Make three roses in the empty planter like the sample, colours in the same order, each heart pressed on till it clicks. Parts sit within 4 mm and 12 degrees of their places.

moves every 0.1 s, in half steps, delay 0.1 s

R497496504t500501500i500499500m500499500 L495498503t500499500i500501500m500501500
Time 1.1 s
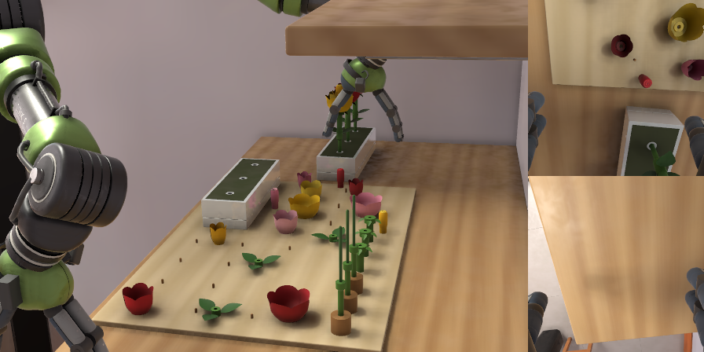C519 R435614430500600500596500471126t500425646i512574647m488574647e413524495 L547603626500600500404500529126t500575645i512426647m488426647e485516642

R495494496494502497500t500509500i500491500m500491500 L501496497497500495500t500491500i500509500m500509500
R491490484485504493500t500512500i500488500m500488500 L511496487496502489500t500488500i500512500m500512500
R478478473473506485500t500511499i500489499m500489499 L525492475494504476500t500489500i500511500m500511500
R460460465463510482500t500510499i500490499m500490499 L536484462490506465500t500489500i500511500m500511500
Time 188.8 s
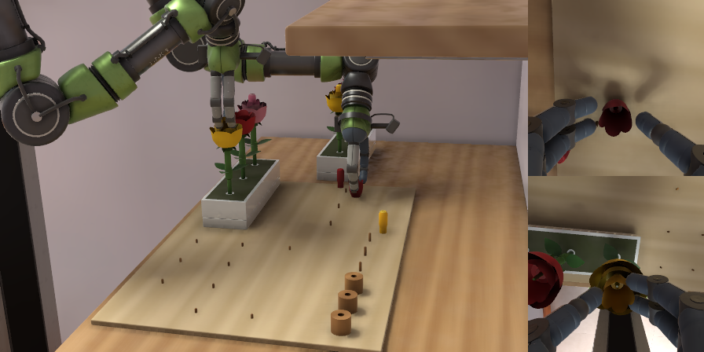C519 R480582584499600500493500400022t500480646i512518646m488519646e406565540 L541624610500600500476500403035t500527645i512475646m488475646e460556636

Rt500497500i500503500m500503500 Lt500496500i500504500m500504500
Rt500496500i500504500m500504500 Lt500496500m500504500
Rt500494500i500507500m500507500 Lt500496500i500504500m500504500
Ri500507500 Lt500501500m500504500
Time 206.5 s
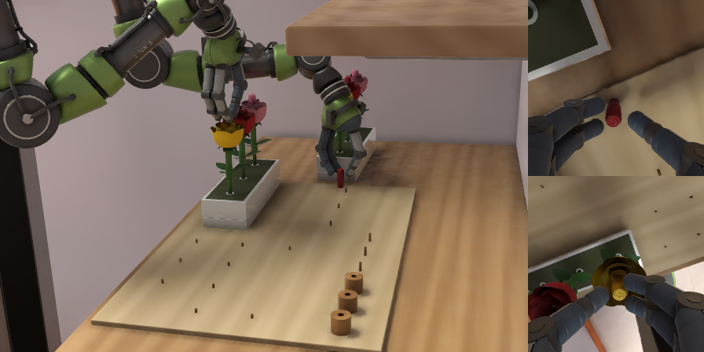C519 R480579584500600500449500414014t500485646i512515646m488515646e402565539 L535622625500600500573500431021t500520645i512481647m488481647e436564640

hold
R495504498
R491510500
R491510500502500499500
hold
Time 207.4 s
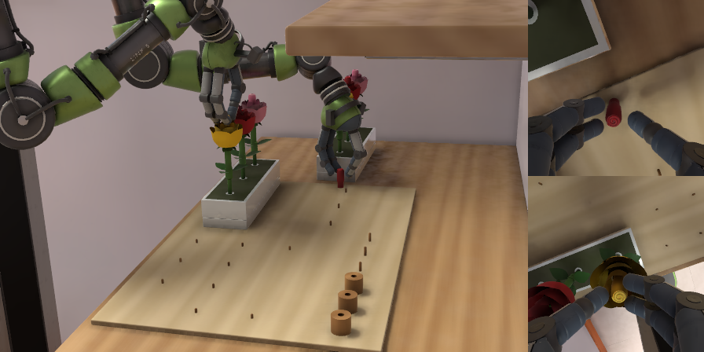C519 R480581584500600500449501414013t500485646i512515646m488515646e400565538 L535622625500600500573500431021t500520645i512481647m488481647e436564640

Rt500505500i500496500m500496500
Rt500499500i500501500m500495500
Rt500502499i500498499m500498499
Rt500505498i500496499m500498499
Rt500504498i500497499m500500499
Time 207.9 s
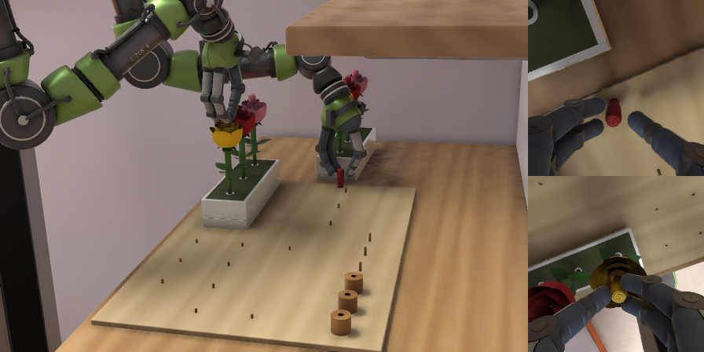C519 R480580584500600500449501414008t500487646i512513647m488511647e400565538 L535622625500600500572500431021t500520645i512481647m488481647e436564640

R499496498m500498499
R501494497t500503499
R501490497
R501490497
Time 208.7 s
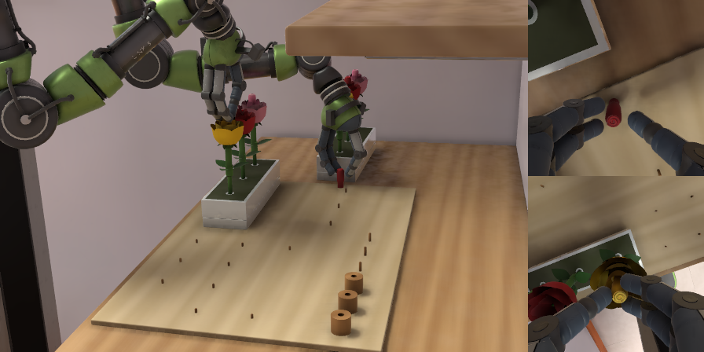C519 R480579584500600500449501414007t500488645i512513647m488512646e401565539 L535622625500600500573500431021t500520645i512481647m488481647e436564640

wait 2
R497504499t500504499i500497499
R498510501
R498510501
Rm500497499
hold
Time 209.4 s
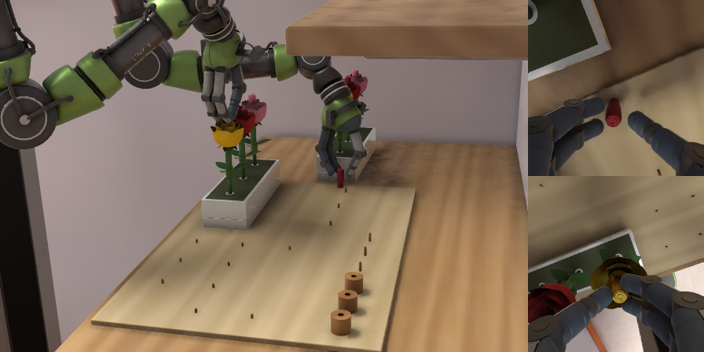C519 R480580584500600500449500414007t500489645i512513647m488512646e401565539 L535622625500600500573500431021t500520645i512481647m488481647e436564640

R497500499
Rt500504498
Ri500496499
Rt500498500i500502500m500502500
Rt500498500
hold
Rt500498500i500502500m500502500
Rt500497500i500501500m500501500
Rt500497500
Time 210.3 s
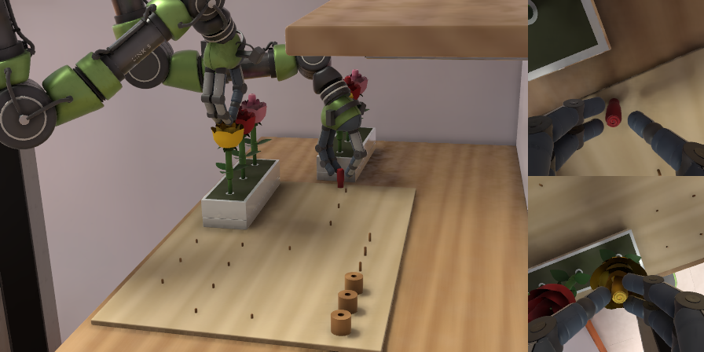C519 R480581584500600500449501414011t500486645i512515647m488514646e401565538 L535622625500600500573500431021t500520645i512481647m488481647e436564640

Ri500499500
hold
hold
Rt500501500
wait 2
Rt500496500i500504500m500504500 Lt500495500i500505500m500506500
hold
Lt500495500i500505500m500506500
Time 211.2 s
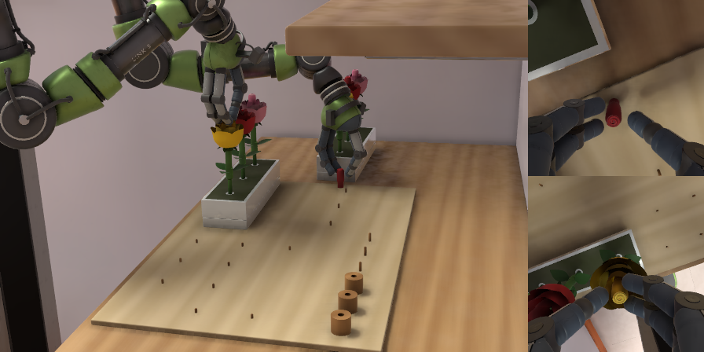C519 R480581584500600500449501414014t500484645i512515647m488515646e401565538 L535622625500600500573500431019t500519645i512482647m488482647e436564640

Lt500495500i500506500m500506499
Lt500495500i500505500m500506500
Lt500498500i500506500m500503500
Lt500498499i500502499m500502499
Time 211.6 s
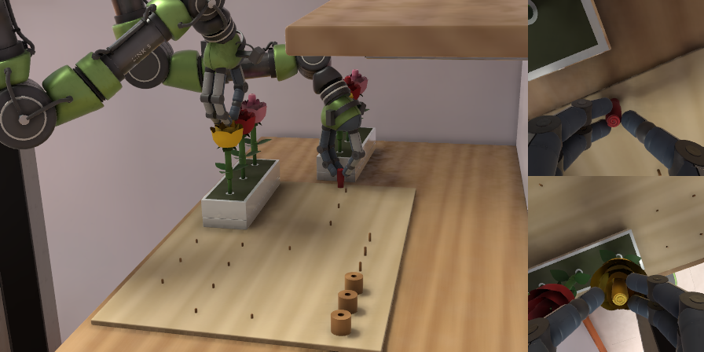C519 R480581584500600500449501414021t500480645i512518647m488518646e401565538 L535622625500600500573500431007t500513646i512488647m488489647e436564640

Lt500496498i500503498m500503498
R497488499 L497488499i500502498
R496470497 L497470499
R492458479500506500500 L492444497500504500500t500497499
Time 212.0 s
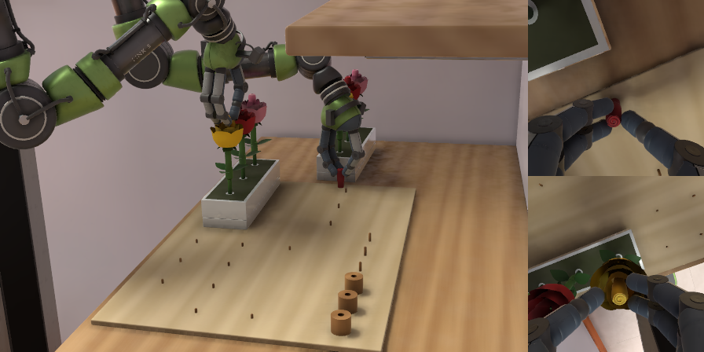C519 R480580584500600500449501414021t500480645i512518647m488518646e401565539 L535622625500600500572500431007t500513645i512489647m488489647e436564640

R482458446500514500500 L483420493500510500500
R472466411500522500500 L469404486500516500500
R464474386500530500500 L452394479500522500500
R461480375498536501500 L436392474500526500500
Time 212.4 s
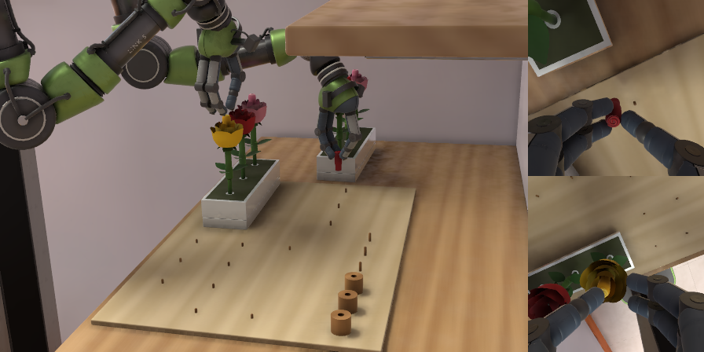C519 R478574577500600501443501418021t500480645i512518647m488518646e400566537 L533610624500600500569500428007t500513645i512489647m488489647e435565640

R460484373498540501500 L427394469500528500500
R461488376498538501500 L419402466500530500500
R464492382498536501500 L413408465499532503500
R469498397498528501500 L409414465499532503500
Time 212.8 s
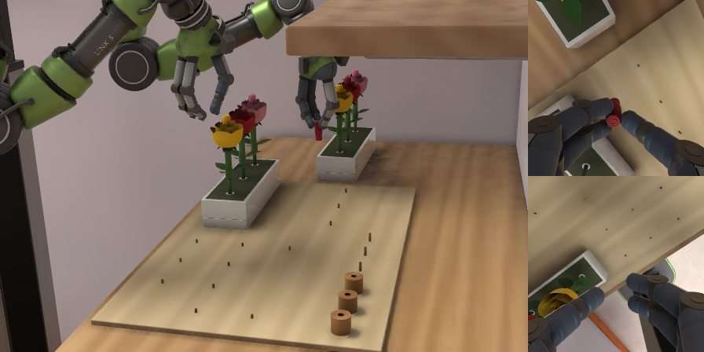C519 R471571553500600501425501434021t500480645i512518647m488518646e388566533 L520590618501600500555500416007t500513645i512489647m488489647e429566639

R475506418498522501500 L405418462499532503500
R482510444 L402424459501532502500
R490506471497506499500 L397430457501530502500
R495502489 L395442458499528503500
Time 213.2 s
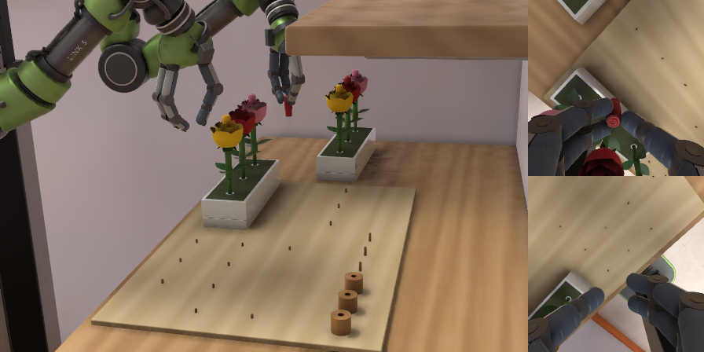C519 R467571540500600501418500443021t500480645i512518647m488518646e383566534 L504576612501600500538500408007t500513645i512489647m488489647e424566639

L397456457498524501500
L411478464498520501500
L433504473499514503500
L459518485499510503500
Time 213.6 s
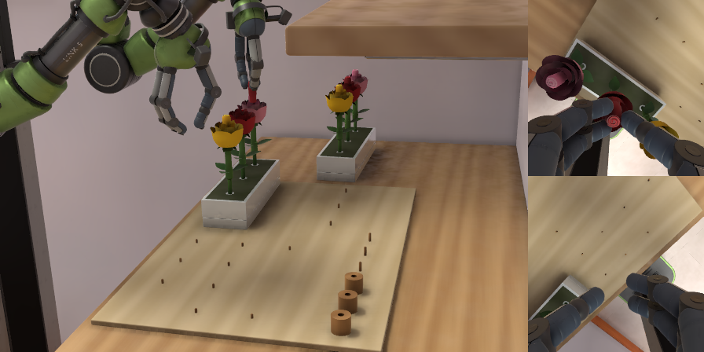C519 R467572539500600500417500444021t500480645i512518647m488518646e382566534 L489570605501600500526500404007t500513645i512489647m488489647e418566640

L480516492
hold
hold
L498500501
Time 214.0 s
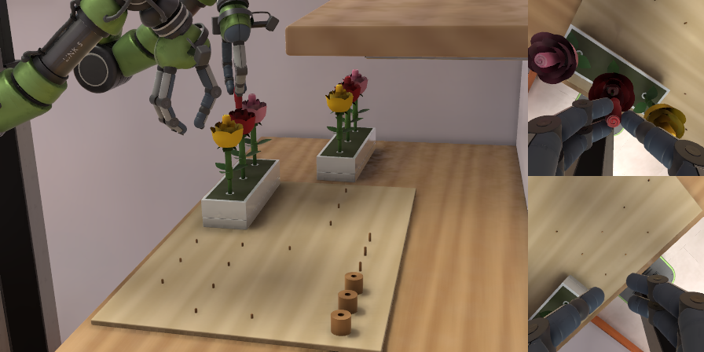C519 R467572539500600500417500444021t500480645i512518647m488518646e383566534 L484572603500600500522500402007t500513645i512489647m488489647e413566641

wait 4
L498500501
hold
hold
L497506504
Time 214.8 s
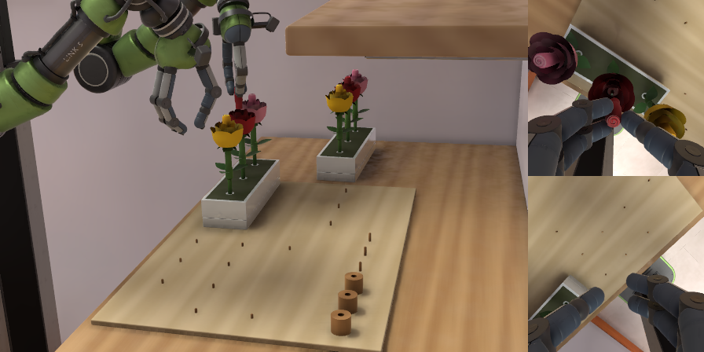C519 R467572539500600500417500444021t500480645i512518647m488518646e383566534 L484572603500600500522500402007t500513645i512489647m488489647e413566641

L498514505502500499500
L501524506503500501500
L501528506
L500524504
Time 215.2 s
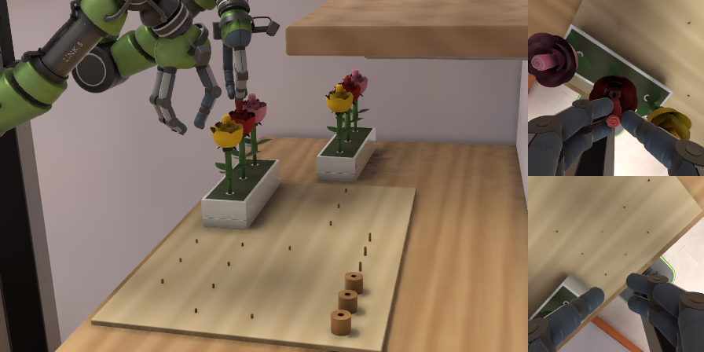C519 R467572539500600500417500444021t500480645i512518647m488518646e383566534 L485575604499600501522501402007t500513645i512489647m488489647e412566642

L499516503
L498510501
L498508501
L497510499
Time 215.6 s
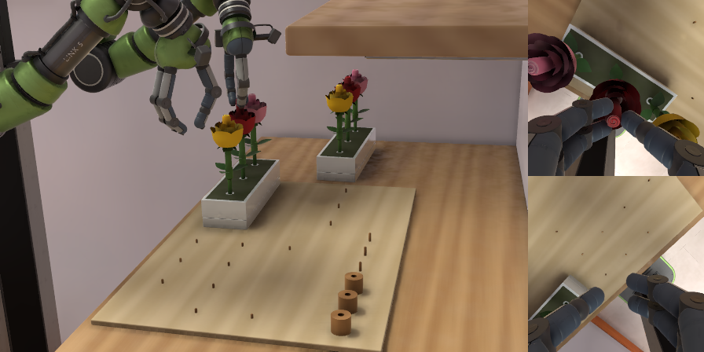C519 R467572539500600500417500444021t500480645i512518647m488518646e383566534 L485578604499600501522501402007t500513645i512489647m488489647e410566642

L497512499
L497510499
hold
hold
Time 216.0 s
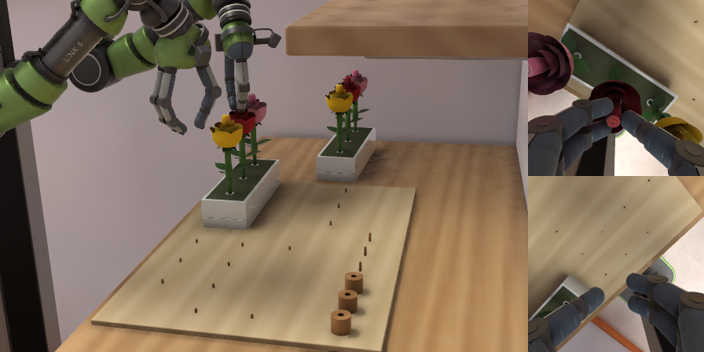C519 R467572539500600500417500444021t500480645i512518647m488518646e383566534 L485580604499600501522501402007t500513645i512489647m488489647e409566643

hold
L496498502t500498499i500501500
L496496502t500499500m500501500
Lt500501500i500499500m500499500
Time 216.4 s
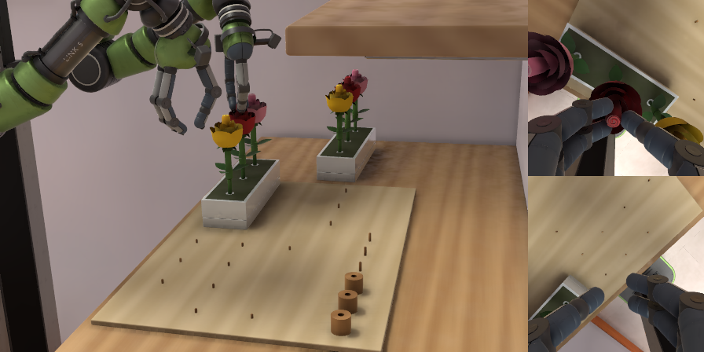C519 R467572539500600500417500444021t500480645i512518647m488518646e383566534 L485580604499600501522501402007t500513645i512488647m488489647e409566643

Lt500502500i500498500m500498500
Lt500503500i500496500m500496500
Lt500504500i500496500m500496500
Lt500503500m500495500
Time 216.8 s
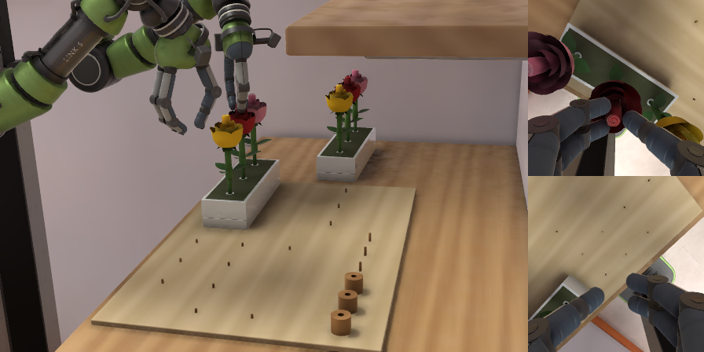C519 R467572539500600500417500444021t500480645i512518647m488518646e383566534 L485580604499600501522501402012t500516646i512486647m488486647e409566643

Lm500497500
Li500499500
hold
hold
